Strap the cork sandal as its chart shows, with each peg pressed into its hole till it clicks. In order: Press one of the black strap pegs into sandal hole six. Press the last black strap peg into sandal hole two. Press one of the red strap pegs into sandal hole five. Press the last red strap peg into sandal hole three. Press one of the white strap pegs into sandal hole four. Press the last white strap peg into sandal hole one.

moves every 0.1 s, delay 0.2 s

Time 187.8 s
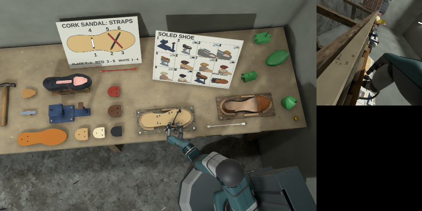C573 R524857331495533594402479502011t514528624i515566626m507543568e568758266

R499494501483502495500
R498494501484502495500m500500502
R498495502485502494500m500500502
R499495502486503494500m500500502
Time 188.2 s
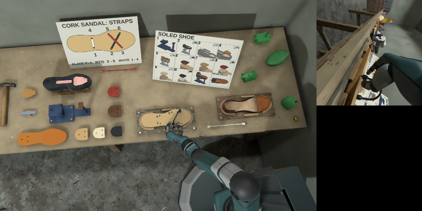C573 R523855331501554584401489509011t515528624i515566626m506543570e577750255

R499496501488502496500m500500502
R499497500491502497500
R499499500495501498500m500501502
hold
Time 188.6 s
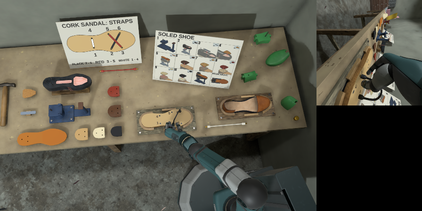C573 R523854331509569572401498514011t515528624i515566626m506542573e582747249

hold
hold
Rt500504500i501494500
R500501501
Rt500504500i501494500
